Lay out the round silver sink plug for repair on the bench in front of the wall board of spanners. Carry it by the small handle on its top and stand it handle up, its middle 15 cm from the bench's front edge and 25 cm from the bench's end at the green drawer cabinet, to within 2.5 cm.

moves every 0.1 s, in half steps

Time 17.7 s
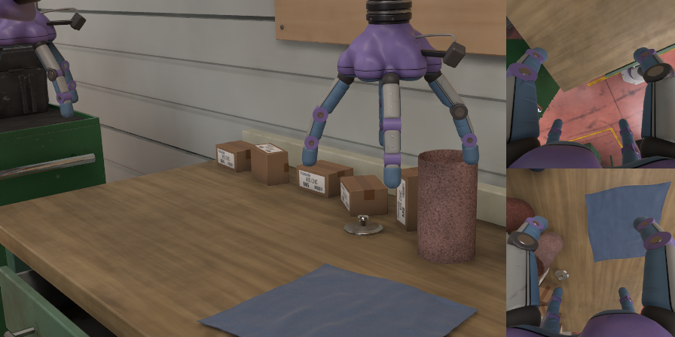C515 R544566502500600500401500514195t500390679i609500679m500609679r391500679 L394557589500600500582500442196t500610679i610500679m500390679r390500679

Rt500501500i499500500m500499500r501500500
R499494507504496498500t500512500i488500500m500488500r512500500
R497486519508492499500
R496474537517484499500t500510499i490500499m500490499r510500499
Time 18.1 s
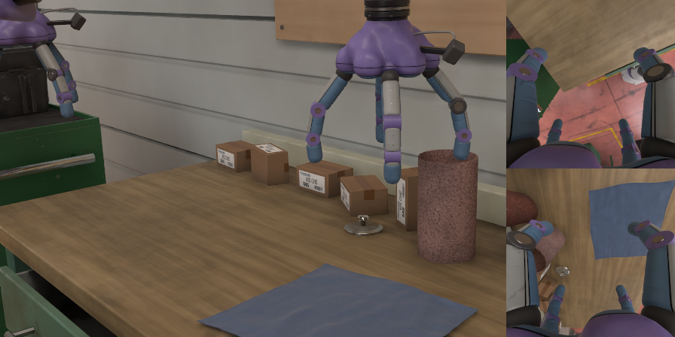C515 R544564504501600504400500510176t500402679i598500679m500598679r402500679 L394557589500600500582500442196t500610679i610500679m500390679r390500679

R498462555526476499500t500506499i490500499m500490499r510500499
R497462567533472501500t500505500i489500500m500489500r511500500
R498468569537470504500t500505500i488500500m500488500r512500500
R496478570540470506500t500507500i487500500m500487500r513500500
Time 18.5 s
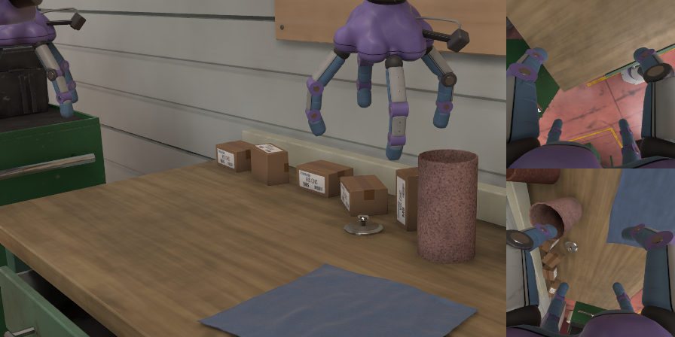C515 R543557518496596527401499488155t500409679i584500679m500584679r416500679 L394557589500600500582500442196t500610679i610500679m500390679r390500679

R498484569541472508500t500508500i488500500m500488500r512500500
R498488569541474508500t500509500i488500500m500488500r512500500
R498490569543476507500t500509500i488500500m500488500r512500500
R495494568544478507500t500509500i488500500m500488500r512500500
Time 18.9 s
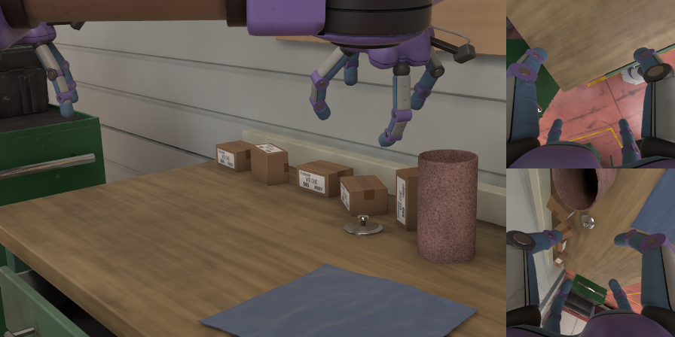C515 R542554533483584552405500469129t500421679i569500679m500569679r431500679 L394557589500600500582500442196t500610679i610500679m500390679r390500679

R496496565546480506500t500509500i488500500m500488500r512500500
R497498558545484504500t500509500i488500500m500488500r512500500
R499500553544488500500t500511500i488500500m500488500r512500500
R497500547541492499500t500512500i488500500m500488500r512500500
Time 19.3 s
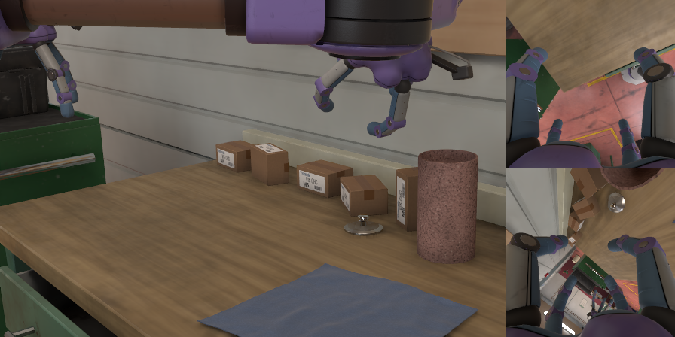C515 R540553544475567570409508460105t500432679i556500679m500556679r444500679 L394557589500600500582500442196t500610679i610500679m500390679r390500679

R497500538536496497500t500512500i488500500m500488500r512500500
R498502531531500495500t500512500i488500500m500488500r512500500
R499502527527502497500t500512500i495500500m500495500r505500500
R495504528529504496500t500512500i495500500m500495500r505500500
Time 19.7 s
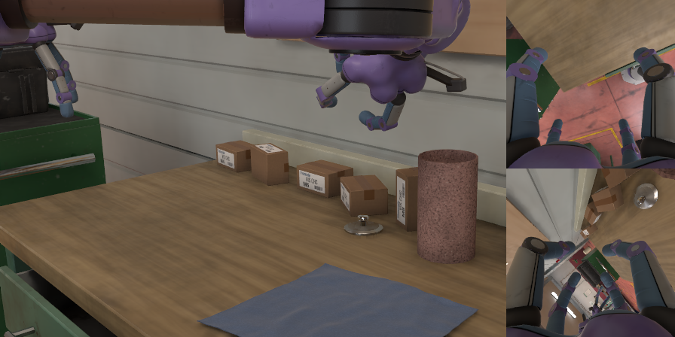C515 R540552552476548584410520462074t500450679i543500679m500543679r457500679 L394557589500600500582500442196t500610679i610500679m500390679r390500679

R493504529532506493500t500512500i497500500m500497500r504500500
R493504529533510490500t500503499i493500498m500493498r508500498
R492506532535516489500t500502500i498500500m500498500r502500500
R489508535534524487500t500506498i492500497m500492497r508500497
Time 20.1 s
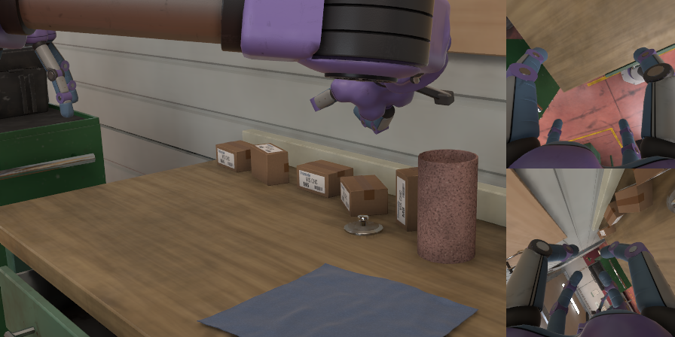C515 R538552559486528595409535477062t500457678i538500678m500538678r462500678 L394557589500600500582500442196t500610679i610500679m500390679r390500679

R485508531530530489500t500516495i480500492m500480492r520500492
R486506522525534491500t500500501i500500501m500500501r499500500
R488512512518538496500t500496503i509500504m500509504r490500504
R488516503514542502500t500494503r487500505
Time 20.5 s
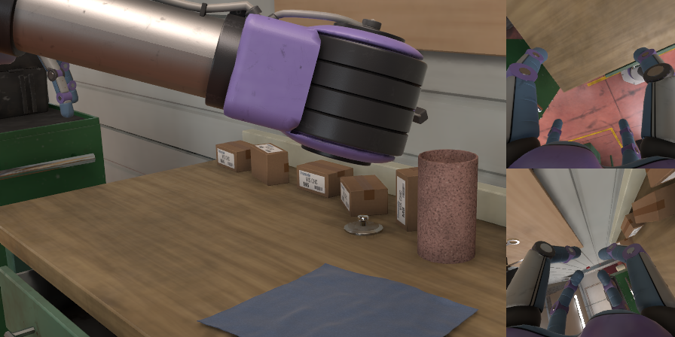C515 R537554563512513598409541506056t500461679i536500678m500536678r464500678 L394557589500600500582500442196t500610679i610500679m500390679r390500679

R490522498506546508500
R494526496498546514500i502500500m500502500
R497532497491542519500
R499532498484538522500
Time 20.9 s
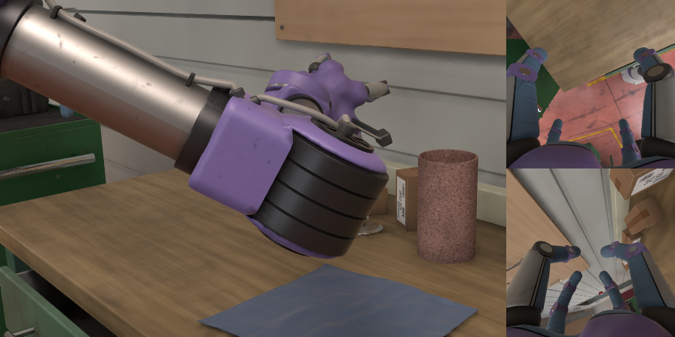C515 R537560562540519590411532533059t500460679i539500679m500539679r461500679 L394557589500600500582500442196t500610679i610500679m500390679r390500679

R503532501477534523500
R503532503472530526500
R504532505468528527500
R506532504466524528500
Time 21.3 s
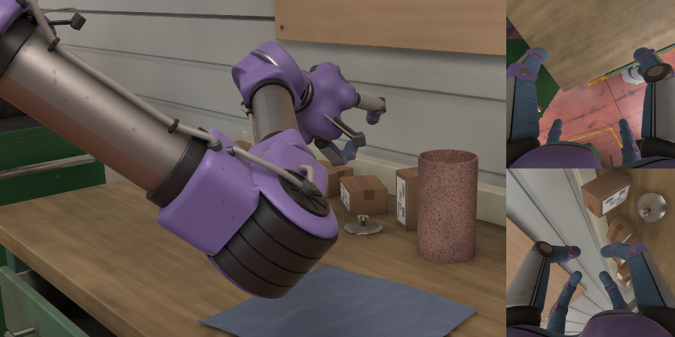C515 R538568562552544573414524546059t500460679i539500679m500539679r461500679 L394557589500600500582500442196t500610679i610500679m500390679r390500679

R507530506466522528500
R511530504465520529500
R509530505465518529500
R509530505464518527500
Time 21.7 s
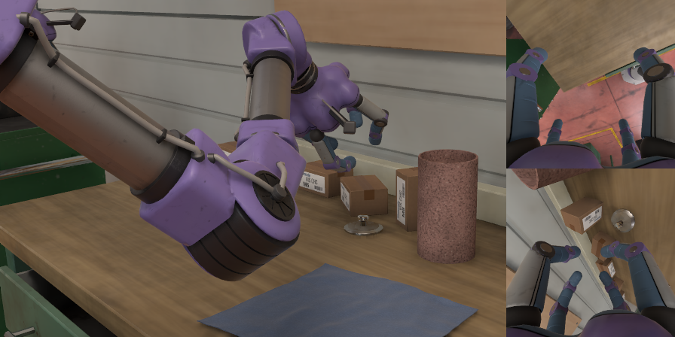C515 R539576562548571552416518552059t500460679i540500679m500539679r461500679 L394557589500600500582500442196t500610679i610500679m500390679r390500679

R509528505462516528500
R509528505463516530500
R511528504463516530500
R510528502463514530500
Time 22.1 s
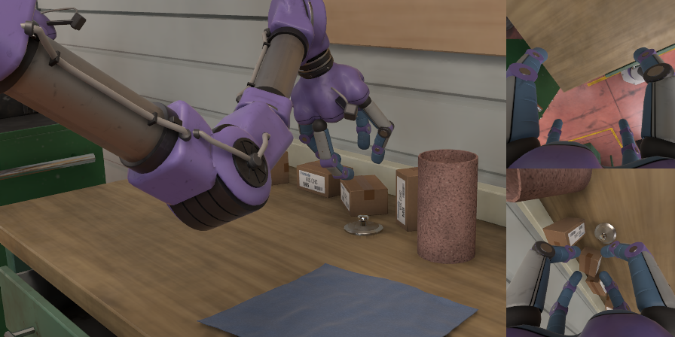C515 R540582562536588530418515556059t500460679i540500679m500539679r461500679 L394557589500600500582500442196t500610679i610500679m500390679r390500679

R507524501465512529500
R504522500468512527500
R504518498477510521500
R502514499484508514500
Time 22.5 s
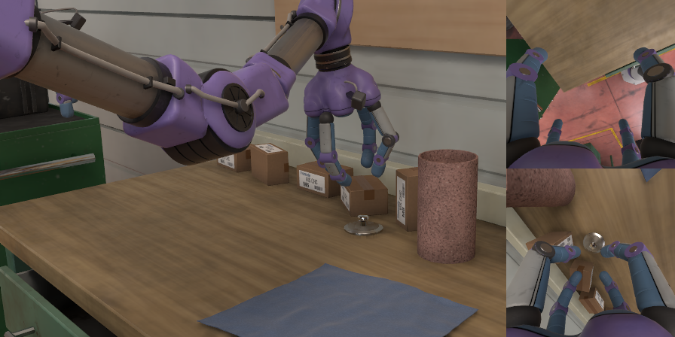C515 R541587561518598505420511559059t500460679i539500679m500539679r461500679 L394557589500600500582500442196t500610679i610500679m500390679r390500679

R501508497490504507500
R500502500
hold
hold
hold
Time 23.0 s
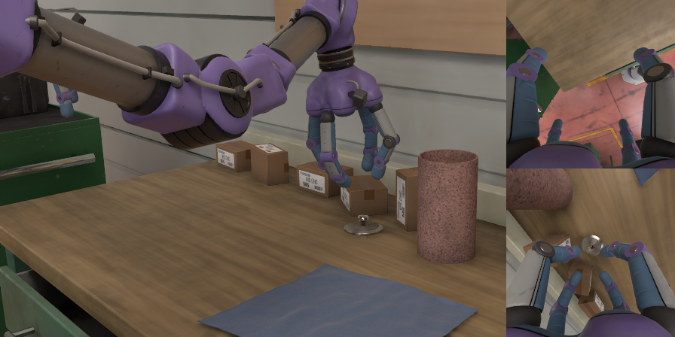C515 R541588561516599502421511560059t500460679i539500679m500539679r461500679 L394557589500600500582500442196t500610679i610500679m500390679r390500679

hold
R502510499t500512500i488500500m500488500r512500500
R504522500
R507538501t500505500i495500500m500496500r504500500
R508550503501502502500t500508497i488500495m500488495r512500495
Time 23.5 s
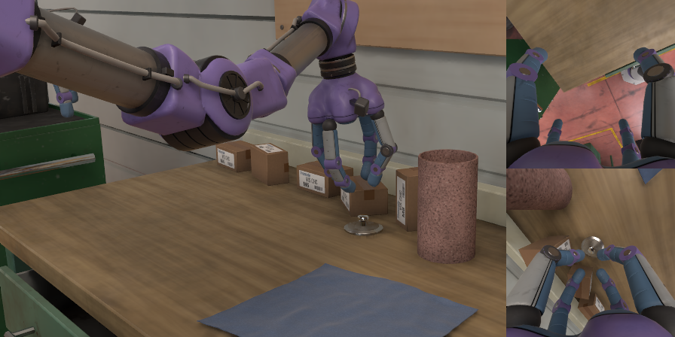C515 R541591561516599502421512560040t500471679i530500679m500530679r470500679 L394557589500600500582500442196t500610679i610500679m500390679r390500679

R508558503t500502500i497500500m500497500r503500500
R510558502t500508496i488500495m500488495r512500495
R509550500t500515492i479500488m500479488r522500488
R507540501t500502499i497500499m500497499r503500499
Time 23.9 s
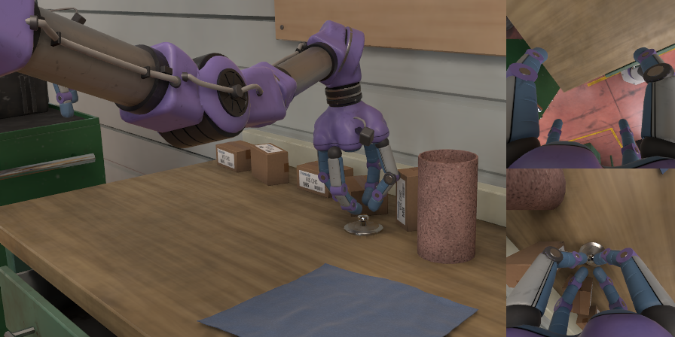C515 R543604562515599502421511560015t500481674i516500673m500516673r484500673 L394557589500600500582500442196t500610679i610500679m500390679r390500679

R504526500t500503499i496500498m500496498r504500498
R503516501t500489506i514500508m500514508r485500508
R502518499i516501509m500516509
R501520497i519501510m499519510
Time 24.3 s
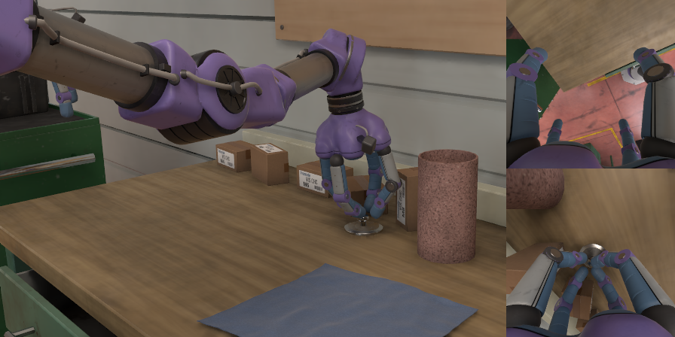C515 R544606562515599503421510560019t500475678i514500672m501514672r477500677 L394557589500600500582500442196t500610679i610500679m500390679r390500679

Rt500498501i521500510m498521510
Ri523500511m498523511
Ri525499511m498525511
R498524496i528500513m500503501
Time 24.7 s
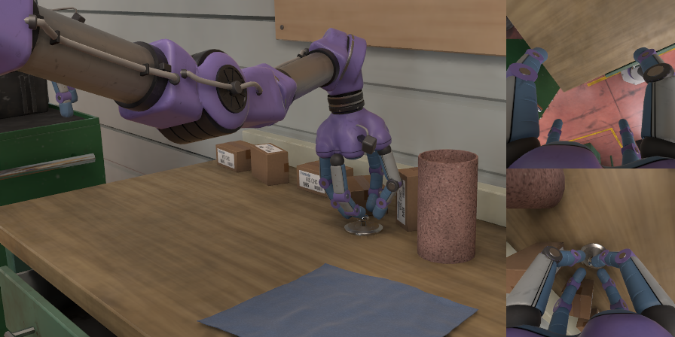C515 R544606562515599503421510560040t500473679i516500672m500533681r473500679 L394557589500600500582500442196t500610679i610500679m500390679r390500679

Ri530500513m500492497
R498518496t500495500i538501513m500495496r495500500
R498508496i542501513
R498500495i544501513
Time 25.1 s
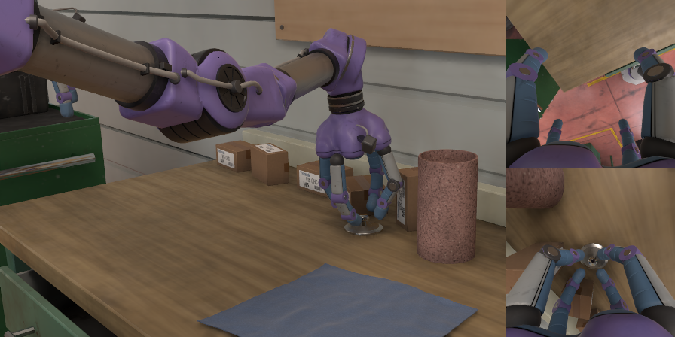C515 R544606562515599503421510560040t500470679i531500680m500530679r471500679 L394557589500600500582500442196t500610679i610500679m500390679r390500679

R499478498i498500499
R497474499i480500494
R497486499i478500494
R497496499i488500496
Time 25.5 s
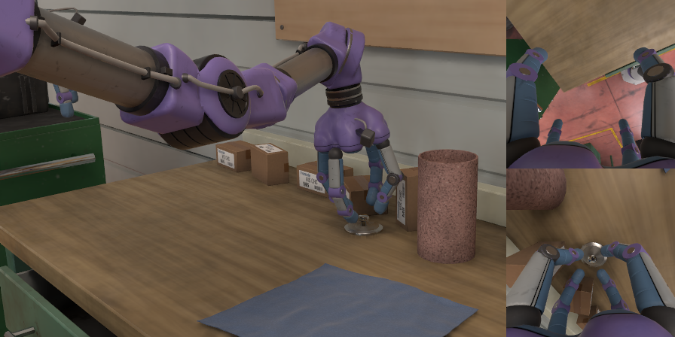C515 R543603562515599503421511560044t500468679i537500680m500532679r468500679 L394557589500600500582500442196t500610679i610500679m500390679r390500679

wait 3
Ri499500500
hold
hold
R500506500
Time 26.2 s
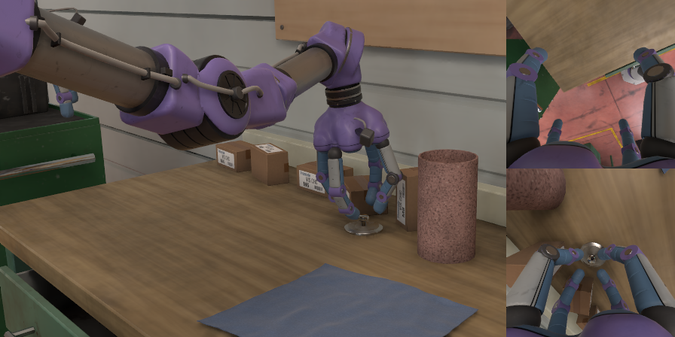C515 R543603561515599502421511560044t500468679i532500679m500532679r468500679 L394557589500600500582500442196t500610679i610500679m500390679r390500679

R500514500
R501520502
R501520502
R500516500
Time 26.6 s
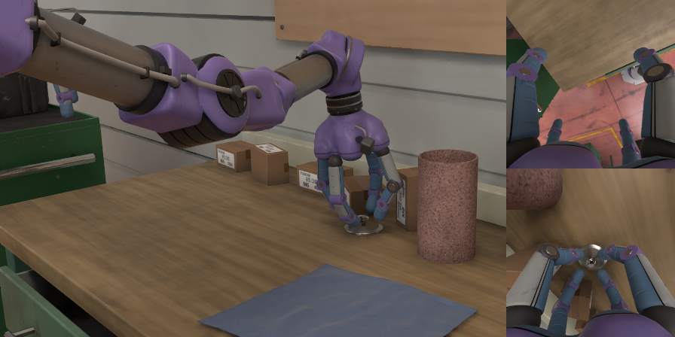C515 R543607562515599502421511560044t500468679i532500679m500532679r468500679 L394557589500600500582500442196t500610679i610500679m500390679r390500679

R500512500
hold
hold
hold
Rt500505500i495500500m500495500r505500500
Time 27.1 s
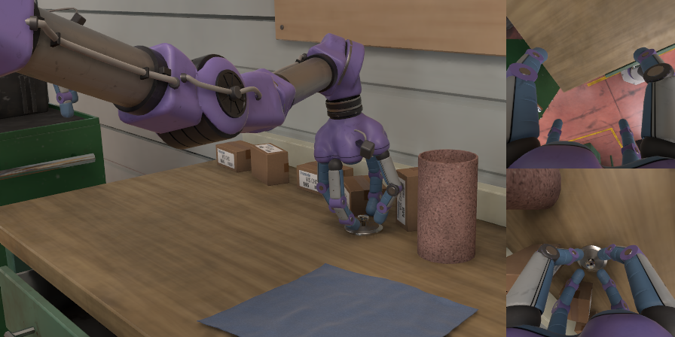C515 R543608562515599502421511560044t500468679i532500679m500532679r468500679 L394557589500600500582500442196t500610679i610500679m500390679r390500679

hold
Rt500505500i494500500m500495500r505500500
Rt500505500i494500500m500495500r506500500
Rt500505500i494500500m500495500r505500500
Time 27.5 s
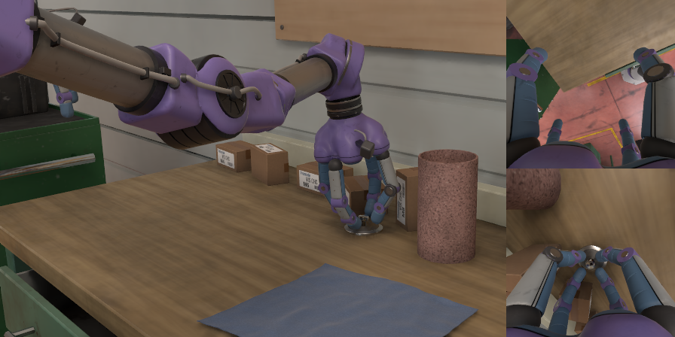C515 R543608562515599502421511560033t500474679i526500679m500527679r473500679 L394557589500600500582500442196t500610679i610500679m500390679r390500679

Rt500505500i494500500m500495500r506500500
Rt500505500i494500500m500495500r506500500
Rt500505500i494500500m500495500r506500500
Rt500505500i494500499m500495500r506500499
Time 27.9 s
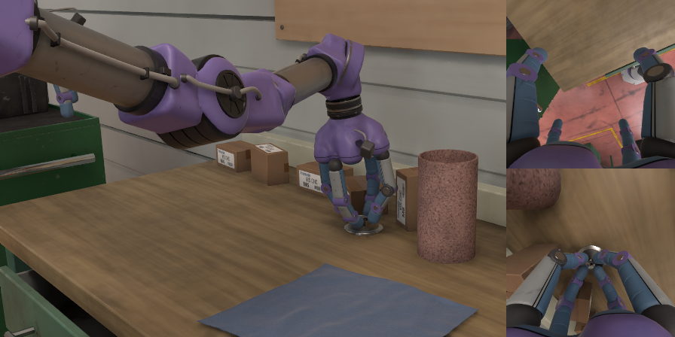C515 R543608562515599502421511560021t500480679i519500680m500521679r480500680 L394557589500600500582500442196t500610679i610500679m500390679r390500679

Rt500500499i498500499m500494500r501500499
Rt500503498i494500497m500496498r506500497
Rt500508496i487500493m500490494r513500493
Rt500514493i481500489m500484490r520500489
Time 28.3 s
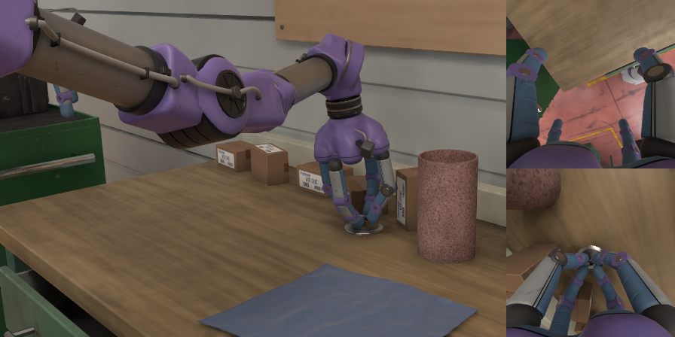C515 R543608562515599502421511560016t500482679i518500680m500518679r481500680 L394557589500600500582500442196t500610679i610500679m500390679r390500679

Rt500514493i479500488m500482489r522500488
R498496501i479499488m500482489
R497486499t500513493
R496474500r520500488
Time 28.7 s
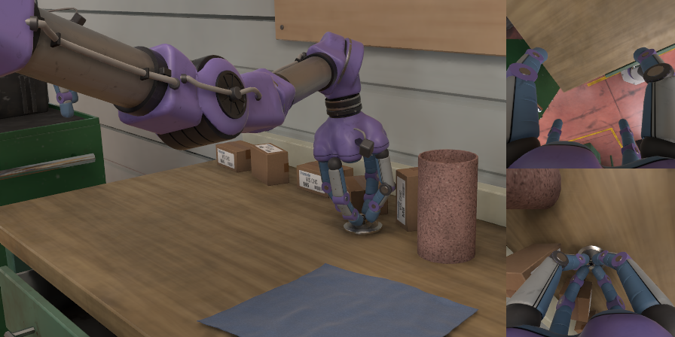C515 R543607562515599502421511560014t500483679i517501679m500517679r483500679 L394557589500600500582500442196t500610679i610500679m500390679r390500679

R496462500
R496460500
R495466498
R497478499
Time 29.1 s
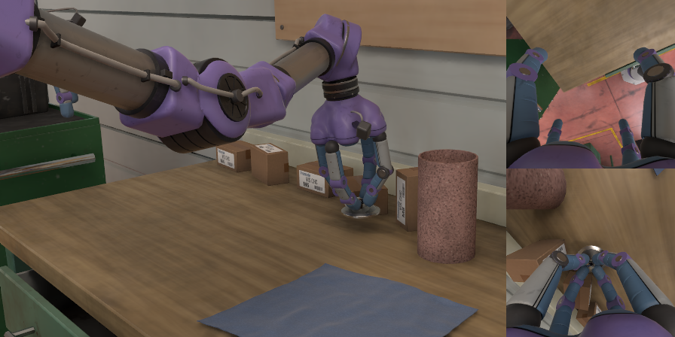C515 R542599561515599503421511560014t500483679i517501679m500517679r483500679 L394557589500600500582500442196t500610679i610500679m500390679r390500679

hold
R500498500
hold
hold
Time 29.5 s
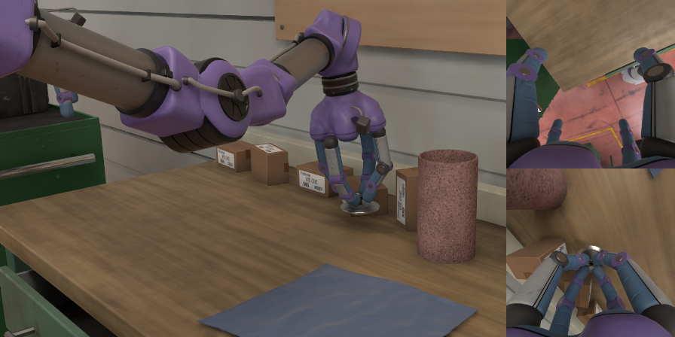C515 R542598561515599502421511560014t500483679i517501679m500517679r483500679 L394557589500600500582500442196t500610679i610500679m500390679r390500679

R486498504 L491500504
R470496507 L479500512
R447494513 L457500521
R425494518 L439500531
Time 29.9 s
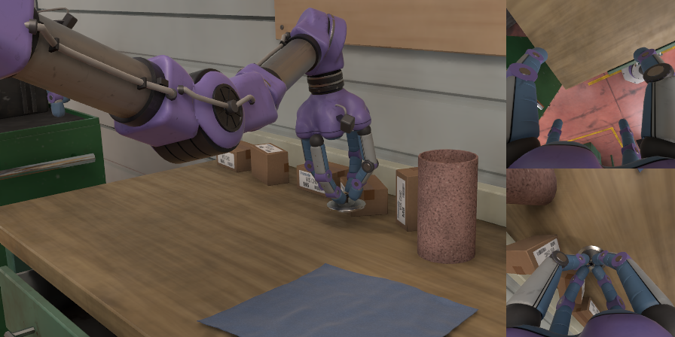C515 R534597563515599503421511560014t500483679i517501679m500517679r483500679 L388557592500600500582500442196t500610679i610500679m500390679r390500679

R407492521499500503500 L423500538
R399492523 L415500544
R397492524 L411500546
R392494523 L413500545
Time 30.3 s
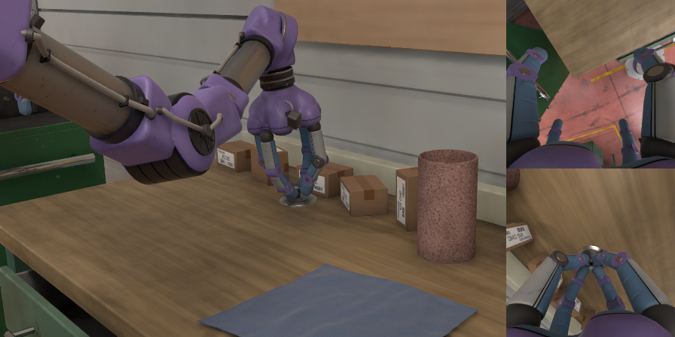C515 R513595568515599503421510560014t500483679i517501679m500517679r483500679 L370557601500600500582500442196t500610679i610500679m500390679r390500679

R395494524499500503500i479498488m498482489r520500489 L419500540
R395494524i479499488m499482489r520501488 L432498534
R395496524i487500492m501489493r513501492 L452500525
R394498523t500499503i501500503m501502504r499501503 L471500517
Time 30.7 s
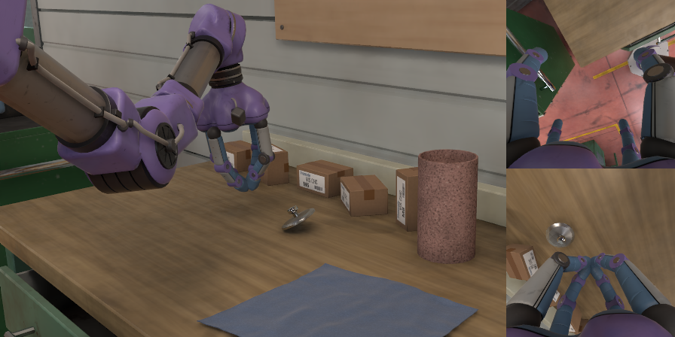C515 R490594573514599503421510561003t500488676i510500676m500511675r490500676 L357557607500600500582500442196t500610679i610500679m500390679r390500679

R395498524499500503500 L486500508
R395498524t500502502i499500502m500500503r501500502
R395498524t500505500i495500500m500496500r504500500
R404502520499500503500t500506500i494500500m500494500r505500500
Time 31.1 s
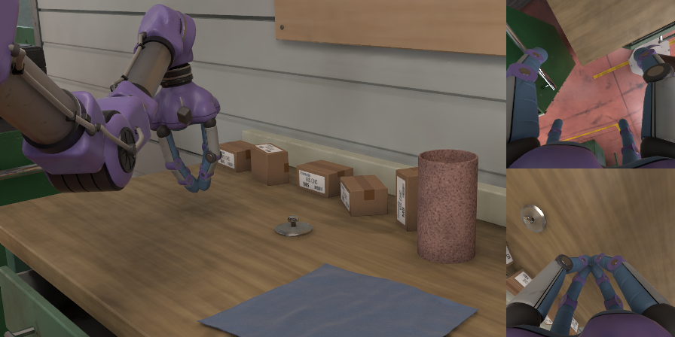C515 R468594578513599502421509561005t500488680i511500680m500513680r488500680 L356557608500600500582500442196t500610679i610500679m500390679r390500679

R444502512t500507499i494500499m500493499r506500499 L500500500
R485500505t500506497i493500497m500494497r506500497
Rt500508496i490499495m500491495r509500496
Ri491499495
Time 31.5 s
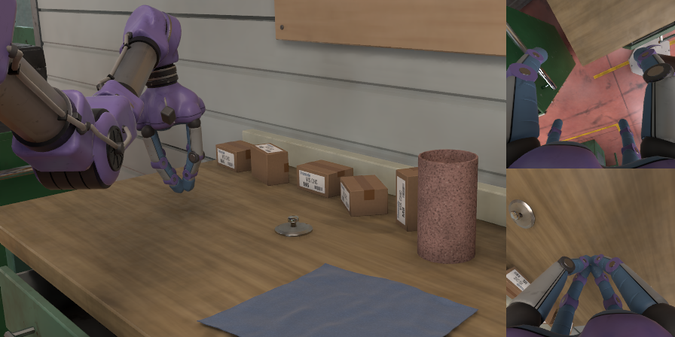C515 R464594579512599502421509561003t500489681i510501681m500512681r489501681 L356557608500600500582500442196t500610679i610500679m500390679r390500679

R500500500t500508496i490499495m500490495r509499495
R505500498t500506497i493499496m500493496r506499496
R514498496t500490500i507500499m500506499r493500499
R531496491499502503500t500480500i524500500m500525502r478500500
